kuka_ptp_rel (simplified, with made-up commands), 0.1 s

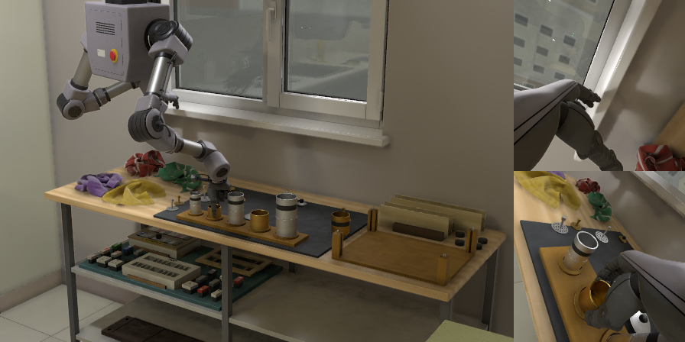R joints -46 24 116 52 -43 -60, 156 -283 57, 0 0 -100, 64 77 0, 45, tips 15 16 124, 23 76 125, 5 76 125, -12 42 56, -28 39 52. L joints -22 24 139 155 72 -163, 380 337 285, 21 55 -81, -94 -10 -31, 96, tips 15 12 123, 26 -105 124, 5 -106 125, -16 -106 122, -40 -102 103. Torso joints 646. Base. Camera -1422 -2331 970, 63 72 -28, 76 -65 1

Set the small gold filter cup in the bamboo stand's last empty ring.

R: GRIP(59.1)
R: SET_thumb({thumb_x 0.0, thumb_y -4.3, thumb_z 0.0})
R: SET_index({index_x 0.0, index_y 3.3, index_z 0.0})
R: SET_middle({middle_x 0.0, middle_y 5.3, middle_z 0.0})
R: SET_ring({ring_x -0.2, ring_y -0.2, ring_z 4.5})
R: SET_little({little_x -0.4, little_y -0.3, little_z 3.4})
